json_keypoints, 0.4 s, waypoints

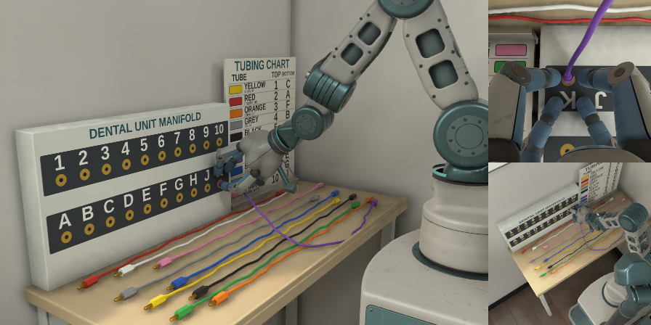R 601 -113 929, 82 0 -57, 40 71 58, 35, tips 0 -28 158, 27 0 158, 0 26 157, -25 0 157. Camera -70 745 1212, 58 -79 -23, -81 -59 -1
{"arm": {"points": [502.5, -113.3, 996.7, 590.3, -132.8, 912.6, 612.3, -93.7, 944.5], "thumb": [0.0, -28.1, 157.9], "index": [27.2, 0.0, 157.8], "middle": [0.0, 25.9, 157.4], "ring": [-25.4, 0.0, 157.4]}}

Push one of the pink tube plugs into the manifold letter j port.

{"arm": {"points": [465.2, -84.4, 1019.7, 555.0, -84.1, 935.8, 566.7, -41.6, 965.2], "thumb": [0.0, -26.0, 157.8], "index": [26.0, 0.0, 157.8], "middle": [0.0, 26.1, 157.6], "ring": [-25.6, 0.0, 157.8]}}
